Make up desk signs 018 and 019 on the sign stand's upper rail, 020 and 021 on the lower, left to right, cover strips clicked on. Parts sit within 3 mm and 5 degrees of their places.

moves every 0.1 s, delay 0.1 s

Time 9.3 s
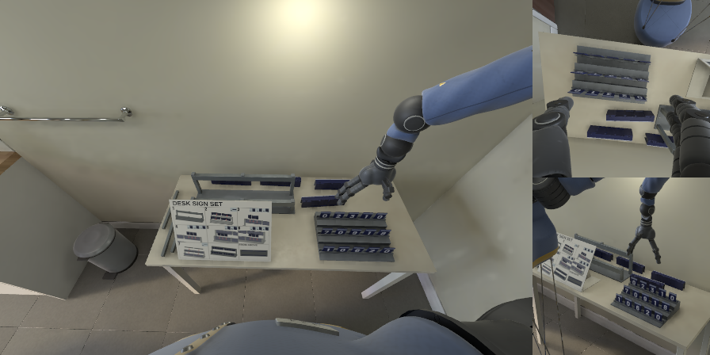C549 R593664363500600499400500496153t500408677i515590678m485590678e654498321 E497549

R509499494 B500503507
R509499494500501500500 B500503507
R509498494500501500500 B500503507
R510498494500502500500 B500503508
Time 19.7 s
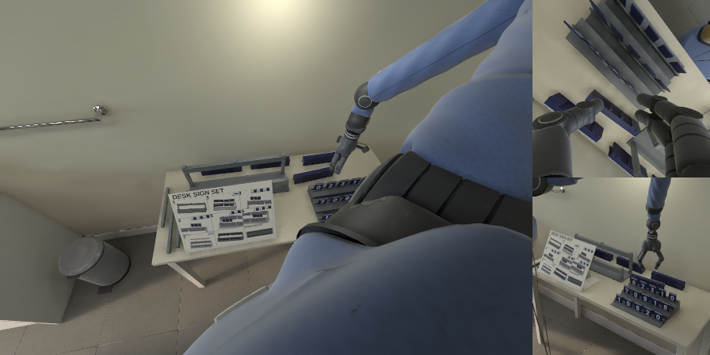C552 R588688413500600499441500419050t500461676i515533678m485533678e633512367 E459552

R497510509501486500500t500502500i500503500m500503500
R497510508501486500500
R497510509501485500500
R496511509500485500500
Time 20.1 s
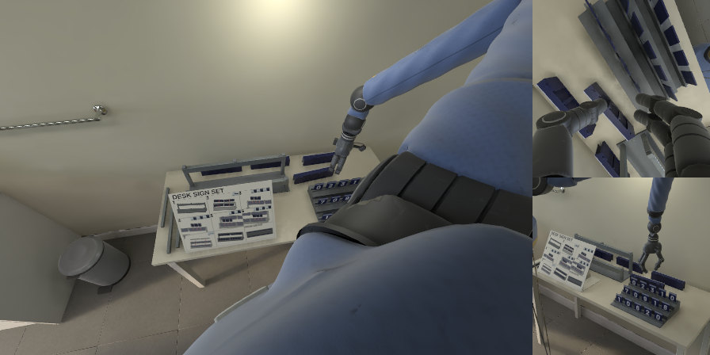C552 R587693417500600500460500408046t500465676i515533678m485533678e633518369 E459552

R497511509500486500500
R497512509501486500500
R497511510501485500500
R497512509501485500500
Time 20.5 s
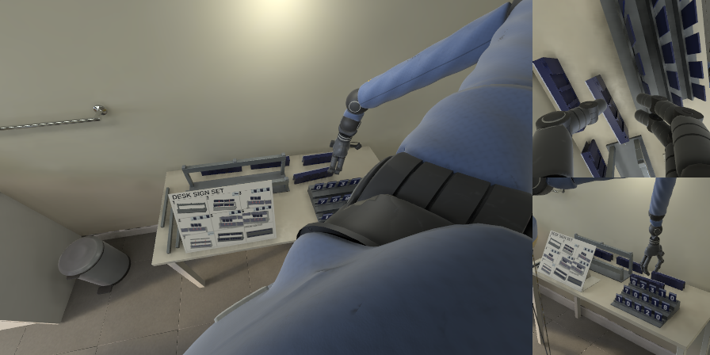C552 R585699421500600500481500402048t500464676i515534678m485534678e634527371 E459552

R497512510501486500500
R496512510501487500500
R497512509501488500500
R497511509501489500500
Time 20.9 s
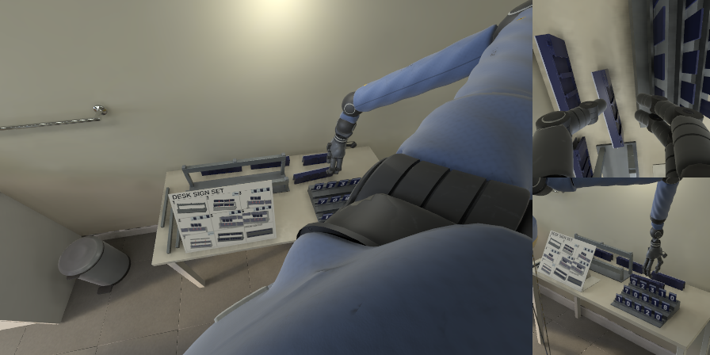C552 R584705426500600500502500400048t500464676i515534678m485534678e636538371 E459552

R497510508501490500500
R497510508501491500500
R497510509501492499500
R497510509500493499500
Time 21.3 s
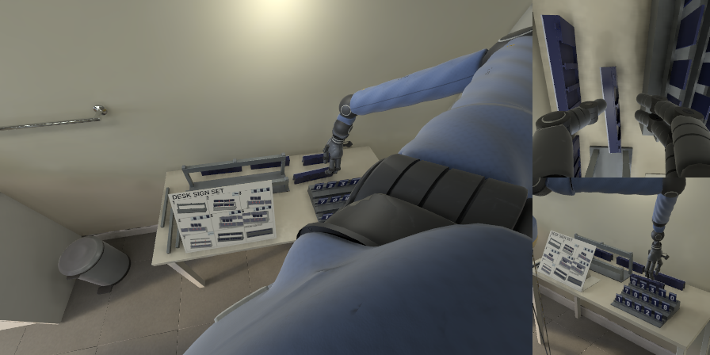C552 R583711430500600500517500401048t500464676i515534678m485534678e639551369 E459552

R497511508500495500500e507554487
R497511507501496500500e504549488
R498509507501497499500e500540492
R498506505501498499500e498532495
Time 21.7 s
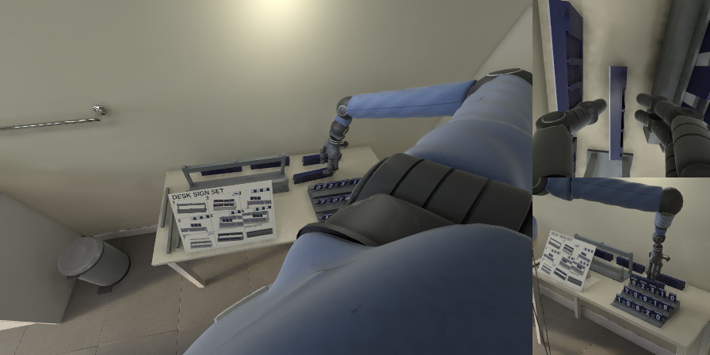C552 R581716434499600500524500403048t500464676i515534678m485534678e642570364 E459552

R497504504501498500500e497525497
R498503502e497519498
R499500501e498511499
hold
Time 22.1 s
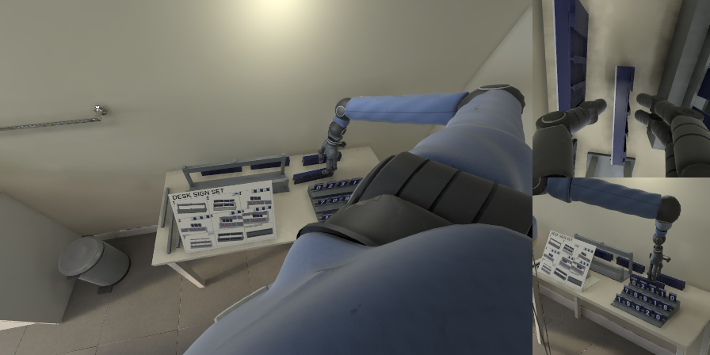C552 R581719437500600500526500404048t500464676i515534678m485534678e641579363 E459552

hold
hold
hold
hold
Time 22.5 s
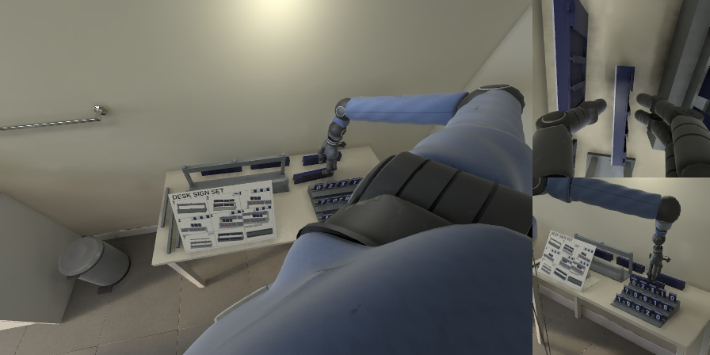C552 R581719437500600500526500404048t500464676i515534678m485534678e641579363 E459552

R501496497
hold
hold
hold
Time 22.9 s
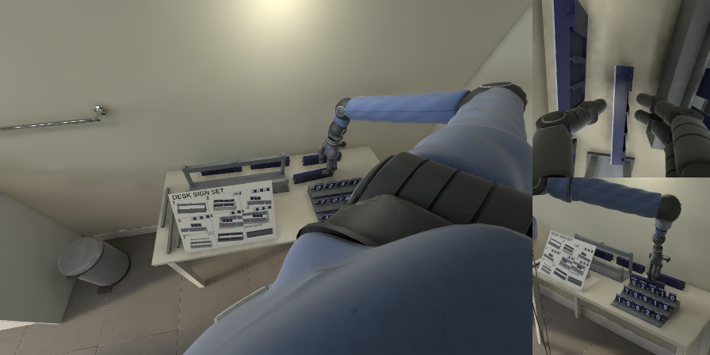C552 R581718436500600500526500404048t500464676i515534678m485534678e642578363 E459552

R500504499
R500511498
R500515497
R500515499t500503500i500497500m500497500
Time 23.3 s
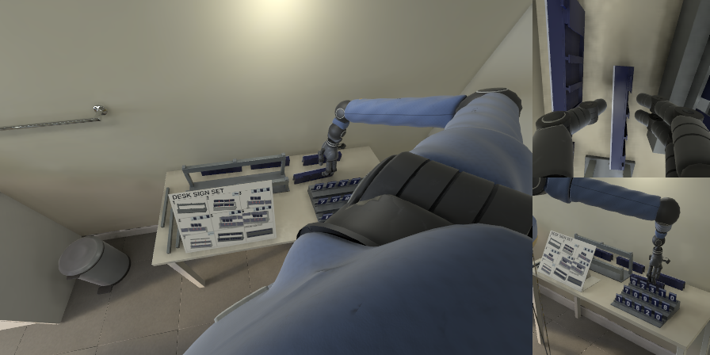C552 R581722436500600500526500404048t500464676i515534678m485534678e641581363 E459552

R500514499500500499500t500504500i500496500m500496500
R499511498t500504500
R499505499t500504500i500496500m500496500
Rt500504500i500496500m500496500
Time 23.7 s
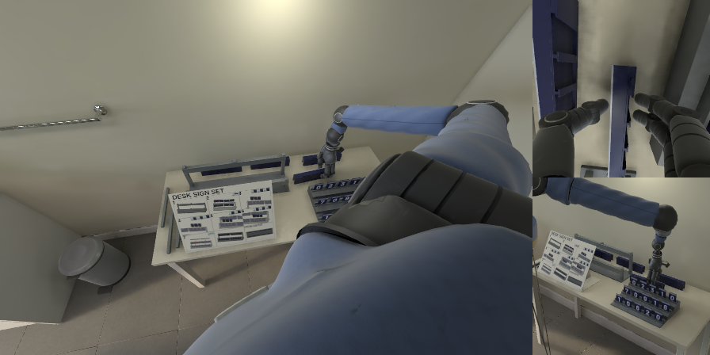C552 R581728436500600500526500404040t500468676i515531678m485531678e640588362 E459552

Rt500504500
Rt500504501i500496501m500496501
Rt500504501i500496501m500496501
Rt500499500i500496500m500496500
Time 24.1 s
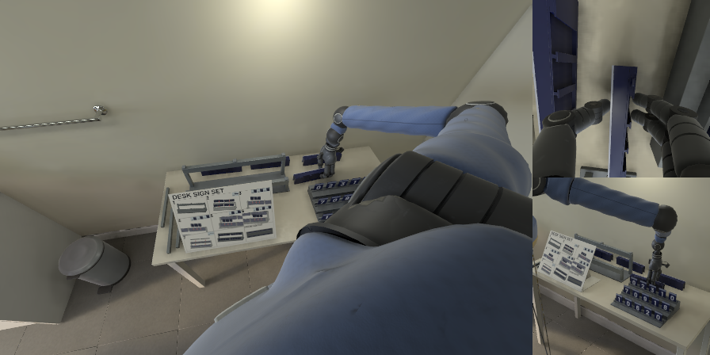C552 R581728436500600500526500404033t500472677i515527678m485527678e640589362 E459552

Rt500502499i500499499m500499499
Rt500514495i500490497m500490497
R500497498t500528488i500481493m500481493
R500488498t500536483i500473490m500473490
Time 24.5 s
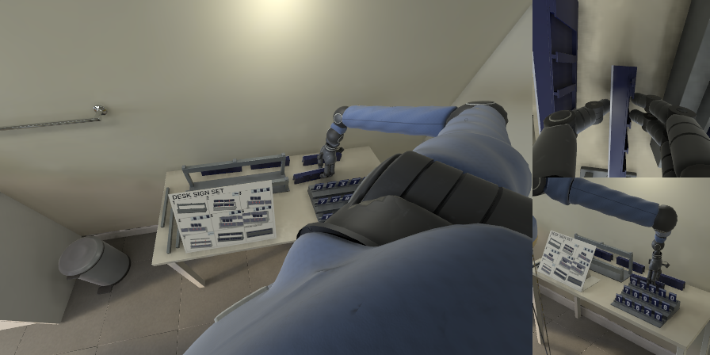C552 R581728436500600500526500404031t500473676i515526678m485525678e640589361 E459552

R498478499i500473489m500474489
R491468501t500532485m500473489
R481462503i500472489
R470459503
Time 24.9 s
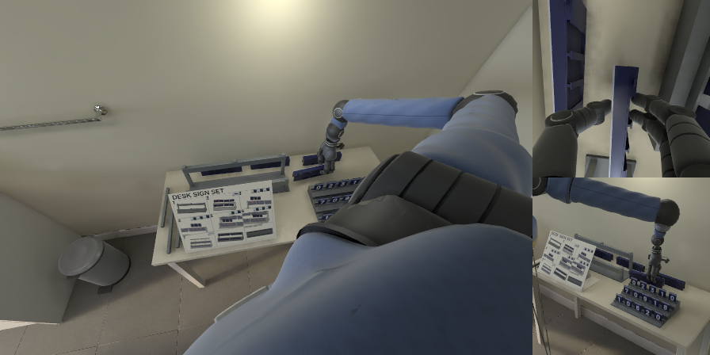C552 R578719436501600500526500404027t500476675i515525678m485525678e640583363 E459552

R463461500499501501500
R458465495
R457469489499501501500
R454474483
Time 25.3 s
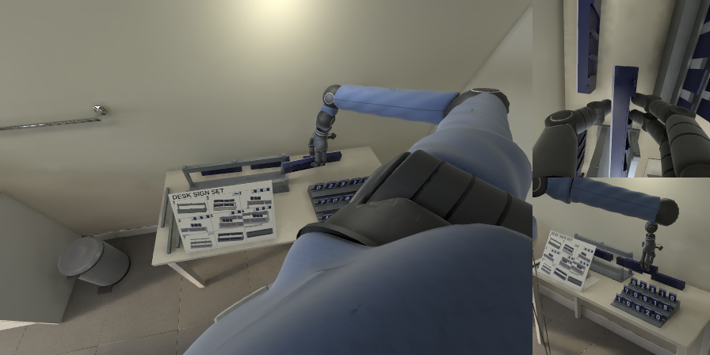C552 R562703436500600500525500403027t500476675i515525678m485525678e638583366 E459552

R455478480499501500500e484530505
R458485479499502500500e482527507
R462489481e483514510
R464490482499501501500e484503513
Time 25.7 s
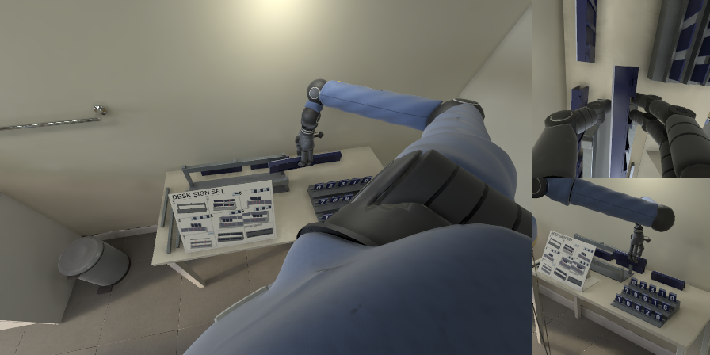C552 R544696428500600500523500403027t500476675i515525678m485525678e632592368 E459552

R465492483e484498515
R466493484499501501500e484497515
R467494485e483497515
R467495486499501501500e482497515
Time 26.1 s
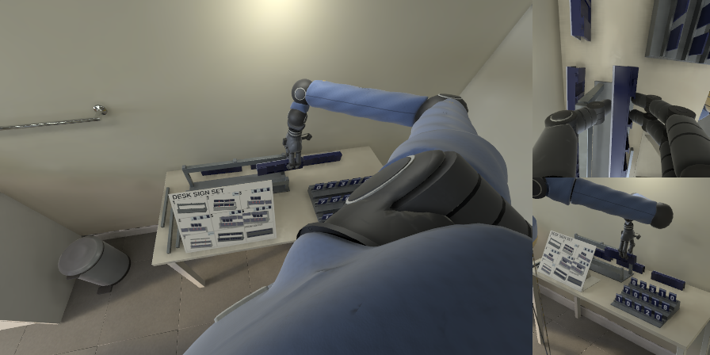C552 R529693421499600499522499402027t500476675i515525678m485525678e625592374 E459552

R467496487e480498515
R466496488499501501500e478498516
R463496487e476499517
R461496487499501501500e473501517
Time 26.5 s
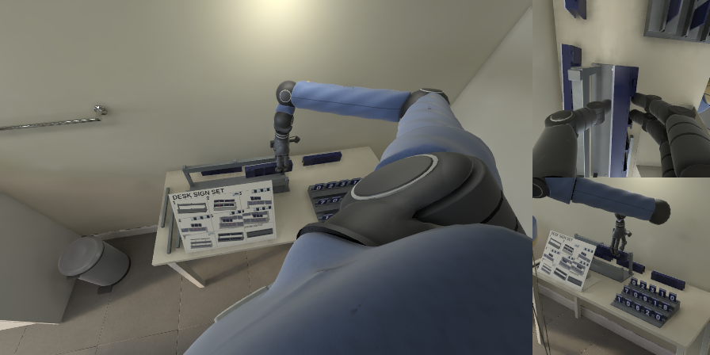C552 R515693417499600498520499402027t500476675i515525678m485525678e616591381 E459552

R457497486499501501500e469501518
R453498485499501501500e464500520
R450498485500501501500e461500520
R449498485500502501500e458501519
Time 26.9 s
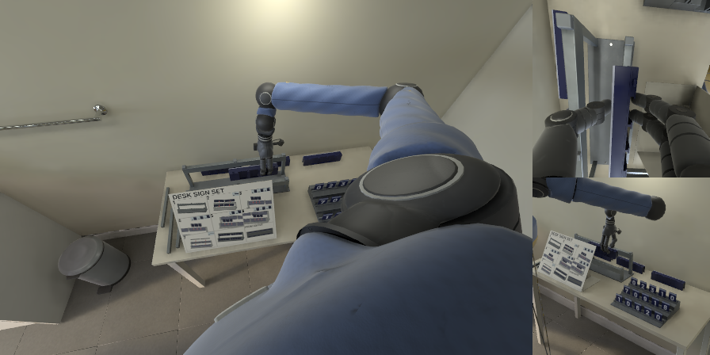C552 R496692411498600497519498402027t500476675i515525678m485525678e602591389 E459552

R448499485e454499519
R448501485499501501500e453494519
R448502485e451488519
R448504485500501501500e448482519
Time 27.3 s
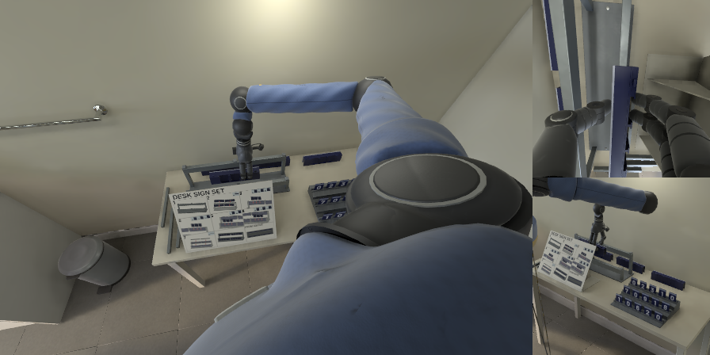C552 R474694405497600497517497401027t500476675i515525678m485525678e583591398 E459552

R450506485e448480517
R453509487e449480514
R461509489e457484510
R473507492
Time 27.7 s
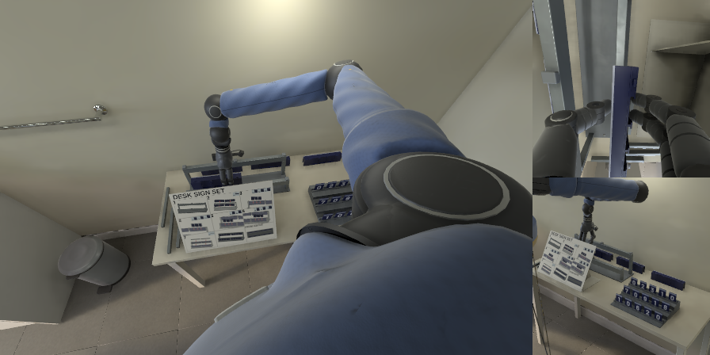C552 R453698400497600497516497401027t500476675i515525678m485525678e560582405 E459552

R485504494
hold
hold
R500498498
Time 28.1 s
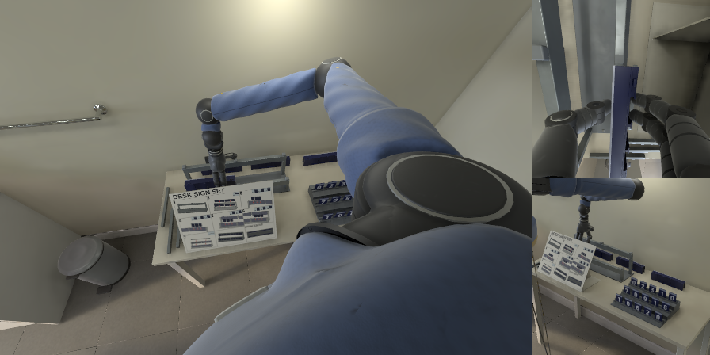C552 R448700398497600497516497401027t500476675i515525678m485525678e552581406 E459552

hold
hold
R500502500500500499500
R500506501500499499500
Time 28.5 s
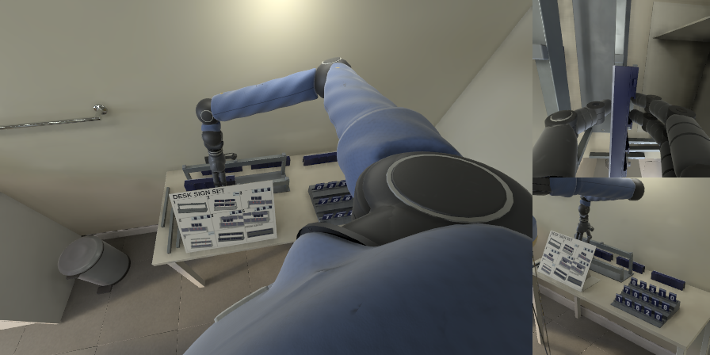C552 R447700398497600497516497401027t500476675i515525678m485525678e552581406 E459552

R500509502500499499500
R501509502
R501507500
R500506499
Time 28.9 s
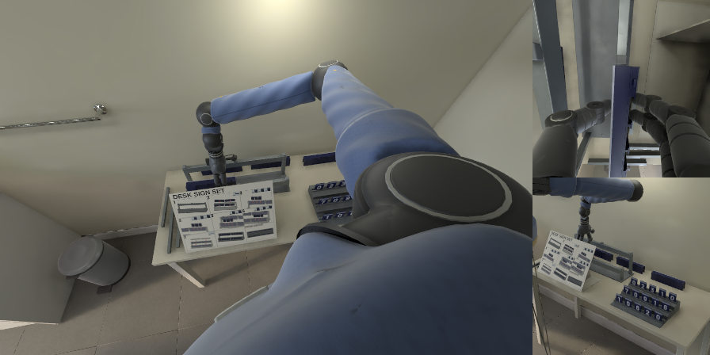C552 R448704400499600497517497401027t500476675i515525678m485525678e550583406 E459552

R499506499
R500507498
R500507498
R500506498
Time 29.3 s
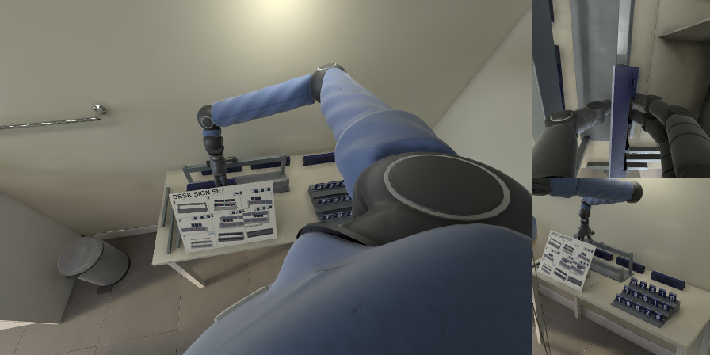C552 R448708399499600497517497401027t500476675i515525678m485525678e550585406 E459552

hold
R500499499
hold
hold
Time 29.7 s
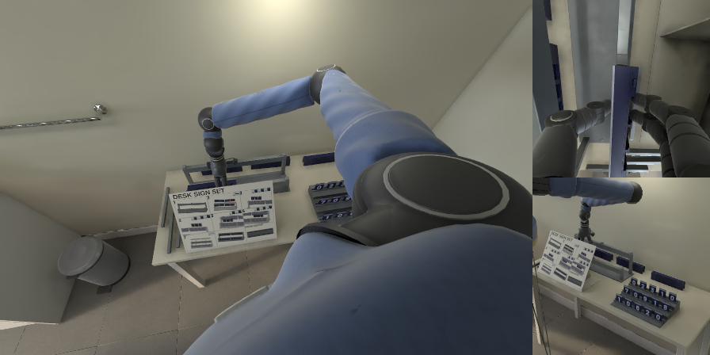C552 R448709400499600497517497401027t500476675i515525678m485525678e549586405 E459552

R500505498
R500512498
R500517499t500531486m500472488
R499519499t500524490i500479492m500479492
